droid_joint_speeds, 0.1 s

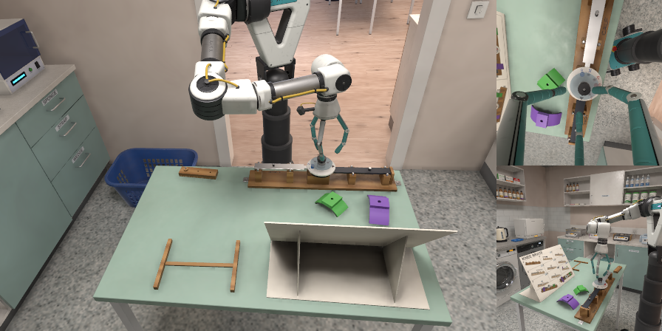R joints 69 26 -87 112 -113 89 133, 373 22 147, 7 3 -100, -68 73 -2, 61, tips 0 -37 199, 31 18 199, -32 18 200. Torso joints 500. Base. Camera 1171 -495 877, -74 22 -64, 34 94 -7

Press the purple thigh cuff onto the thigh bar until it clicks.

[0.14, 0.16, -0.17, 0.35, -0.72, -0.53, -0.65, 0.65, 0.000, 0.000, 0.000, 0.000, 0.000, 0.000, 0.000, 0.000, 0.000, -0.001, 0.000, 0.000, 0.00]
